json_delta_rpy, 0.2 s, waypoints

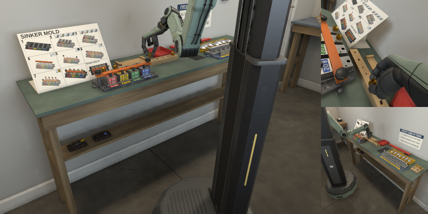R 241 -597 950, 2 -2 -100, 88 -48 3, 12, tips 20 40 148, 31 71 149, 7 71 149, -14 51 67. Base. Camera 336 900 1420, -9 -87 -49, -99 11 -1

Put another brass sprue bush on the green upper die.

{"arm": {"position": {"x": 75.6, "y": 58.3, "z": 6.7}, "rotation": {"roll": 0.4, "pitch": -0.3, "yaw": 9.5}, "grip": 0.00, "thumb": {"thumb_x": 0.9, "thumb_y": 15.0, "thumb_z": -4.8}, "index": {"index_x": -1.5, "index_y": -7.8, "index_z": -2.6}, "middle": {"middle_x": 0.3, "middle_y": -6.1, "middle_z": -2.5}, "ring": {"ring_x": 0.0, "ring_y": -0.1, "ring_z": -0.1}}, "base": {"forward": 1.1, "left": 0.0, "turn_left": 0.0}}
